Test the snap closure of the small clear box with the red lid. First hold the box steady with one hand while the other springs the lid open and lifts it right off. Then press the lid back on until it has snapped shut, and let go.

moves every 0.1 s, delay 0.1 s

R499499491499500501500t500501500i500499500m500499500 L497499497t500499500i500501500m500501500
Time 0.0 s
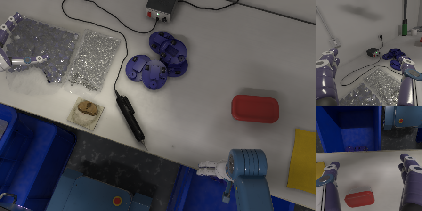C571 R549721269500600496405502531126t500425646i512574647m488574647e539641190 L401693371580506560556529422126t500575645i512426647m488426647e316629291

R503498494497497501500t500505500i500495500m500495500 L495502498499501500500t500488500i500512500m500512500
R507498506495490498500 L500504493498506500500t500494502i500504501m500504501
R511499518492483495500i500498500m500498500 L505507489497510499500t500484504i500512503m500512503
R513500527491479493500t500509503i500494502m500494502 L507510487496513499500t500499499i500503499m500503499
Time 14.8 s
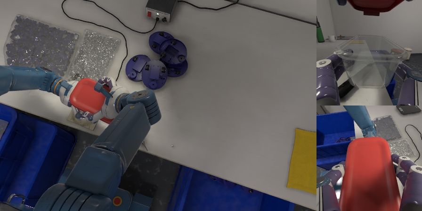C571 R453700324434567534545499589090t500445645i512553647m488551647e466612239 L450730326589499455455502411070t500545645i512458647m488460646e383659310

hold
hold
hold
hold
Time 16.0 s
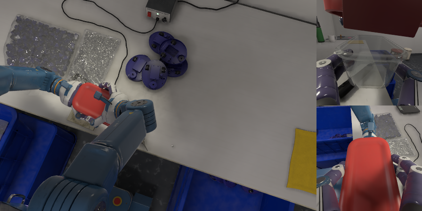C571 R452712324437568538544490589090t500445645i512553647m488551647e464615243 L450730326589499455455502411070t500545645i512458647m488460646e383659310

R498517497501500499500
R499511498
R500505501
R501502503499501500500
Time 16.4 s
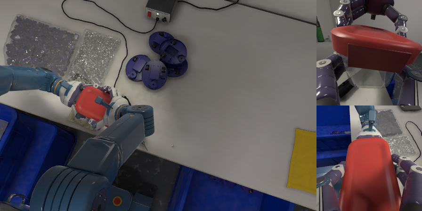C571 R452718324438568539544488589090t500445645i512553646m488551647e464617247 L450730326589499455455502411070t500545645i512458647m488460646e383659310

R501503503494501502500
R501504501490500503500
R503503499493500502500
R504502497498500501500m500475498
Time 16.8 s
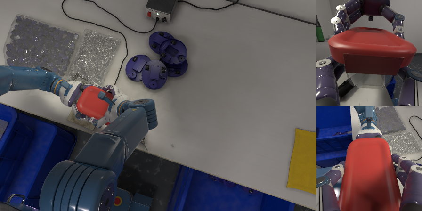C571 R453719325436570533544499590090t500444645i512552646m488550647e467619249 L450730327589500455455502411070t500545645i512457647m488459646e383659310

R502502496501500502500
R500501497502500503500
R498501497
R497501498
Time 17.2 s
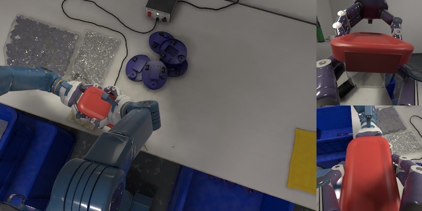C571 R454720324434567534545499589090t500444645i512552646m488550647e470619250 L450730326589499455455502411070t500545645i512457647m488459646e384659310

R497500498
hold
hold
hold
R498503498
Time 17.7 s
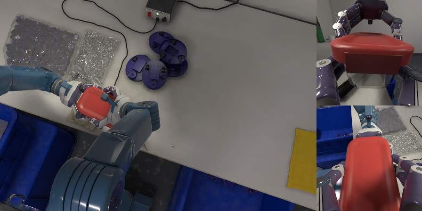C571 R453720324434567534545499589090t500445645i512553646m488550647e470619250 L450730326589499455455502411070t500545645i512458647m488459646e383659310

R498507498
R499509498
R499509498
R499507498
